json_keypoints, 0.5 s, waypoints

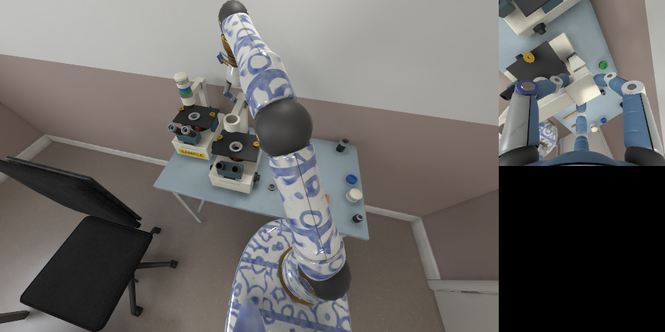R 570 297 338, 24 0 -97, 44 -89 11, 43, tips 0 -30 146, 25 14 145, -26 14 146. Base. Camera 10 165 717, 55 11 -83, 19 -98 0
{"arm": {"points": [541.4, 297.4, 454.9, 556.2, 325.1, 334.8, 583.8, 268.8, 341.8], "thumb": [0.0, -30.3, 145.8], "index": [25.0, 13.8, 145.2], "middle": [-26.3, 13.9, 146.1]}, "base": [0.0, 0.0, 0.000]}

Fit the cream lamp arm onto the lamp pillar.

{"arm": {"points": [554.1, 295.5, 436.3, 568.1, 319.3, 317.0, 591.1, 277.4, 321.0], "thumb": [-1.0, -0.9, 131.0], "index": [10.9, 2.9, 139.1], "middle": [4.7, -15.0, 121.1]}, "base": [0.1, 0.1, 0.000]}
